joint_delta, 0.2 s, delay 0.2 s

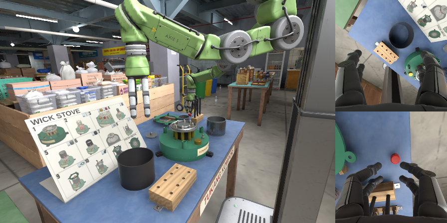R joints 17 21 26 28 154 89 -121, 557 -340 810, 1 0 -100, -20 -98 0, 40, tips 18 -28 147, 18 28 146, -18 28 147, -18 -28 147. L joints 42 -20 85 48 119 149 -154, 383 471 1059, 0 0 -100, 64 -77 0, 126, tips 18 74 147, 18 -74 147, -18 -74 147, -18 74 147. Torso joints 833. Base. Camera 49 854 1186, 50 -82 -28, -86 -51 -4

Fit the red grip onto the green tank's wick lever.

R507562435464512454513501t500500500i500500500m500500500r500500499 B500500500
